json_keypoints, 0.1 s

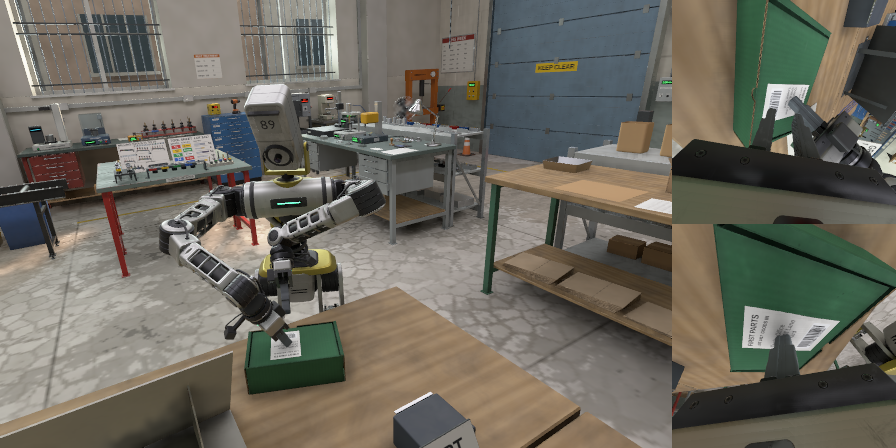R 486 -14 914, -26 39 -88, -83 -56 0, 0. L 406 -13 961, 69 5 -72, 72 5 69, 24. Base. Camera 1354 93 1541, -94 4 -34, 6 100 -5
{"right": {"points": [517.0, -60.9, 1019.8, 493.8, -8.0, 914.1, 477.3, -19.2, 914.0]}, "left": {"points": [323.1, -18.6, 1047.9, 421.4, -11.6, 976.1, 389.6, -13.8, 945.8]}, "base": [0.0, 0.0, 0.000]}

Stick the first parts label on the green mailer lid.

{"right": {"points": [515.9, -59.9, 1028.5, 500.0, -3.8, 922.2, 470.9, -23.2, 922.1]}, "left": {"points": [329.9, 20.8, 1069.3, 422.4, 28.4, 988.7, 380.0, 25.1, 957.1]}, "base": [-0.1, 0.1, 0.000]}
